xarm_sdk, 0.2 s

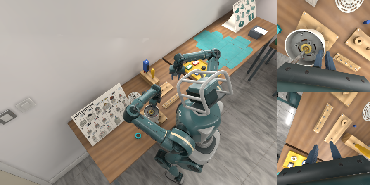R 318 -292 996, 0 1 -100, 86 50 1, 38. L 353 -41 898, 1 1 -100, 10 -99 -1, 12. Base. Camera -11 625 2147, 35 -46 -82, -83 -56 -4
right.set_servo_cartesian([317.8, -292.1, 996.5, 179.7, -0.2, 120.2])
right.set_gripper_position(292)
left.set_servo_cartesian([353.0, -41.3, 897.5, -179.5, -0.5, 5.9])
left.set_gripper_position(91)
base.move(0.0, 0.0, 0.0)

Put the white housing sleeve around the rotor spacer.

right.set_servo_cartesian([317.9, -292.1, 996.5, 179.7, -0.2, 120.2])
left.set_servo_cartesian([353.1, -41.2, 897.5, -179.5, -0.6, 5.9])
left.set_gripper_position(134)
base.move(-0.1, 0.0, 0.0)
